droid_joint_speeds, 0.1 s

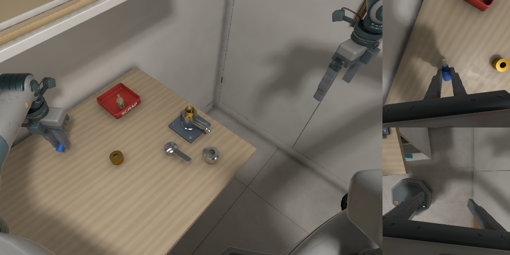R joints 8 110 9 125 -64 92 -145, 376 -471 204, 0 0 -100, 0 -100 0, 128. L joints 98 33 -101 66 -81 84 -9, 759 290 52, 3 -2 -100, -65 -76 -1, 23. Torso joints 587. Base. Camera 155 218 771, 48 -35 -81, -57 -82 2

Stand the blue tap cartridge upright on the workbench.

[0.00, 0.00, 0.00, 0.00, 0.00, 0.00, 0.00, 0.00, -0.09, 0.52, 0.21, 0.71, -0.10, -0.60, -0.07, 0.90, 0.000, 0.000, 0.000, 0.00]
